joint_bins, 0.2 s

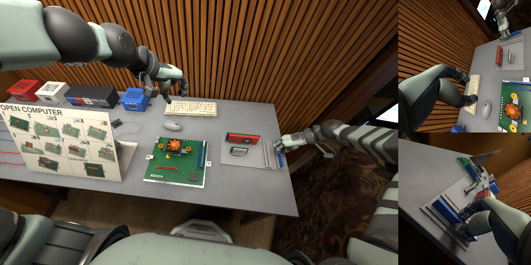R joints 109 42 13 71 -21 -57 -107, 498 -310 42, 0 11 -99, 0 99 11, 12, tips 13 26 105, 20 49 105, 5 53 105, -8 33 55. L joints 170 23 23 118 11 -23 -35, 464 119 342, 4 0 -100, -78 63 -4, 32, tips 13 -17 104, 20 -62 105, 5 -62 105, -8 -34 55. Torso joints 727. Base. Head 7 54. Camera 127 8 650, 58 7 -81, 12 -99 0

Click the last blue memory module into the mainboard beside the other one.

126 127 129 126 128 128 128 13 128 130 128 128 126 128 128 126 128 128 128 128 128 128 128 128 128 128 128 102 128 128 128 128 128 128 128 128 128 128 128 128 128 128 128 128 128 128
